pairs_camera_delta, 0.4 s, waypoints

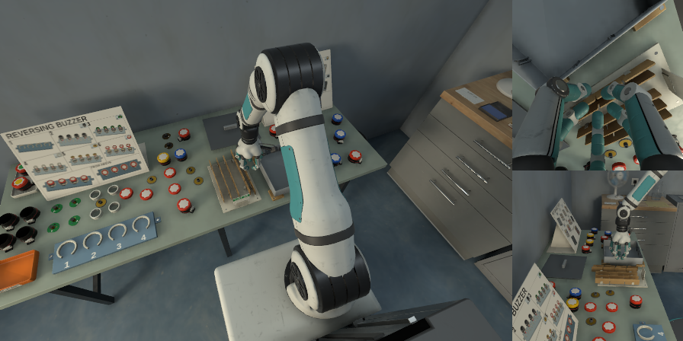R -25 -31 997, 0 58 81, -93 30 -21, 33, tips 0 -28 147, 21 -7 147, 13 18 147, -13 18 147, -21 -7 147. Base. Camera 1687, 0 -58 -82

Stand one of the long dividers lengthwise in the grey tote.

position x=-21 y=+10 z=+25 rotation rx=+0.3 ry=-0.4 rz=+0.1 grip=-11 thumb thumb_x=+0 thumb_y=+7 thumb_z=+0 index index_x=-3 index_y=+1 index_z=+0 middle middle_x=-1 middle_y=-2 middle_z=+0 ring ring_x=+1 ring_y=-2 ring_z=+0 little little_x=+3 little_y=+1 little_z=+0
